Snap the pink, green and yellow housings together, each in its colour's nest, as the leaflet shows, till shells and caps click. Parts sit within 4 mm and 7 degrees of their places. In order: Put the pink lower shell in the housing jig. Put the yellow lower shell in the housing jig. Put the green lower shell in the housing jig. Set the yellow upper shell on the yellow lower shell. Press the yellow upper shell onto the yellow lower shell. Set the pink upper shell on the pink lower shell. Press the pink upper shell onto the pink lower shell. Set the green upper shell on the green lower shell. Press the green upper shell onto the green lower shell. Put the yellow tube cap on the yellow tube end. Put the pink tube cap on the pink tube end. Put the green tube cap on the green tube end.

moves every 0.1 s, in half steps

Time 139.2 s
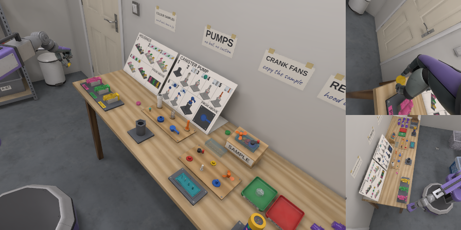C539 R350652551529596502511495599006t516528622i515566623m507533570r492528564l483532557e332605497

B503456500
B504451500
B504445499
B504440499
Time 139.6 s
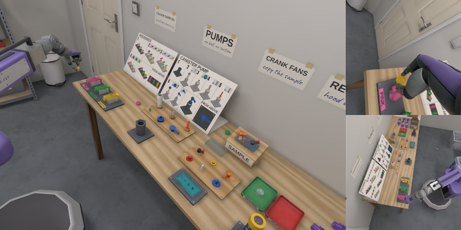C539 R369652541529596502512495599006t516528622i515566623m507533570r492528564l483532557e351605487

B505436500
B505433500
B505431500
B505429500
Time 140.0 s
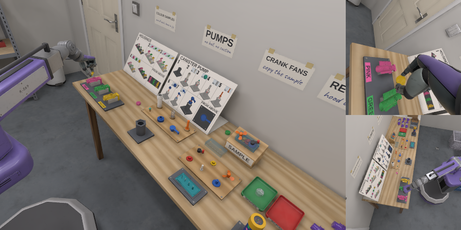C539 R395652528529596502512495599006t516528622i515566623m507533570r492528564l483532557e377605474

B506429500
B506430499
B505431499
B505432500
